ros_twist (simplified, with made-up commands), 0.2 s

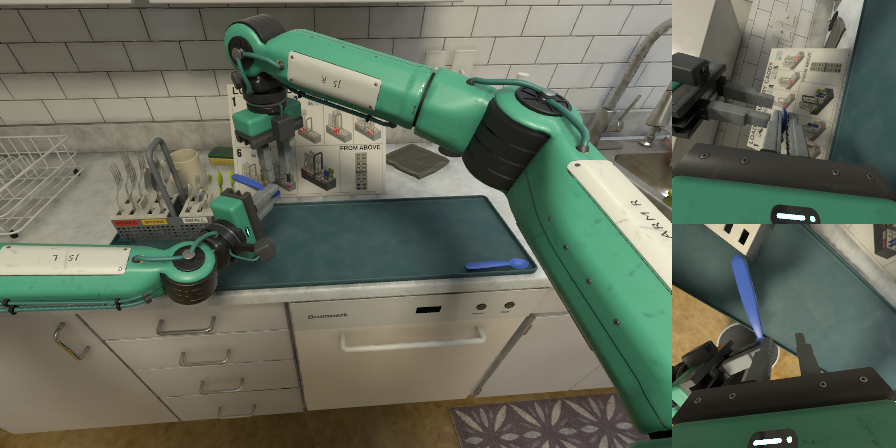R 653 80 1132, 1 -1 -100, 72 -70 1, 29. L 621 90 1102, 88 -47 1, -3 -8 -100, 7. Base. Head -3 41. Camera 140 -1 1445, 75 -4 -66, -6 -100 0

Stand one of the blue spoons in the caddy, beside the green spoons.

right_twist: {linear: {x: -0.010, y: -0.263, z: -0.040}, angular: {x: -0.01, y: 0.03, z: 0.43}}
right_gripper: {position: 0.029}
left_twist: {linear: {x: -0.053, y: 0.069, z: 0.023}, angular: {x: -0.94, y: 0.38, z: 0.38}}
left_gripper: {position: 0.000}
cmd_vel: {linear: {x: 0.000, y: 0.000}, angular: {z: 0.00}}
head: {pan: 0.00, tilt: 0.00}
